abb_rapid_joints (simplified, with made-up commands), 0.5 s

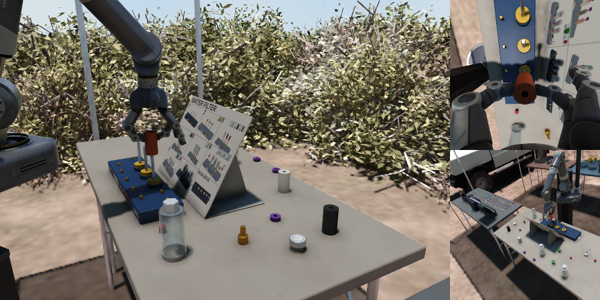R joints 39 10 7 129 -2 48 -12, 415 -186 203, 9 11 -99, 76 -65 0, 30, tips 0 -28 157, 30 94 176, 0 25 159, -30 95 176. Torso joints 853. Base. Camera -454 -887 518, 85 43 -31, 44 -90 -2
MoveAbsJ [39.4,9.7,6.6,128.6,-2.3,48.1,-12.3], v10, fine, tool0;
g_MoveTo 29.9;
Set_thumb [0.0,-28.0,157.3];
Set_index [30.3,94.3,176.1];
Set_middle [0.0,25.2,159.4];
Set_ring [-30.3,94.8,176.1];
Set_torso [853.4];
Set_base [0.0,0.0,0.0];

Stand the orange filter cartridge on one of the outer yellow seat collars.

MoveAbsJ [39.1,14.9,6.5,130.2,0.6,40.2,-11.4], v100, fine, tool0;
g_MoveTo 14.6;
Set_thumb [0.0,-15.9,152.2];
Set_index [30.3,94.0,176.3];
Set_middle [0.0,4.2,149.4];
Set_ring [-30.3,94.9,176.0];
